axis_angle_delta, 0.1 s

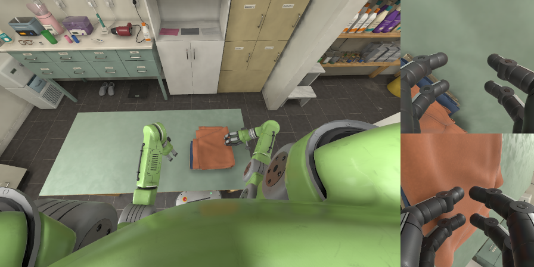R 391 -245 98, 14 77 -62, 12 61 79, 4, tips 18 -10 147, 18 10 147, -18 10 146, -18 -10 147. L 374 120 132, 0 1 -100, 77 63 0, 44, tips 18 30 147, 18 -30 147, -18 -30 146, -18 30 146. Base. Head -12 63. Camera 94 -14 869, 45 -9 -89, -20 -98 0

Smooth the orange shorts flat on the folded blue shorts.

right position: 1.4 -0.2 -0.3; rotation: -0.78 -0.45 -0.43 0.2; gripper: 0.4; thumb: 0.0 0.0 0.0; index: 0.0 0.0 0.0; middle: 0.0 0.0 0.0; ring: 0.0 -0.1 -0.1
left position: 0.0 0.0 0.0; thumb: 0.0 0.0 0.0; index: 0.0 -0.1 0.0; middle: 0.0 0.0 0.0; ring: 0.0 0.0 0.0
base: 0.0 0.0 0.0
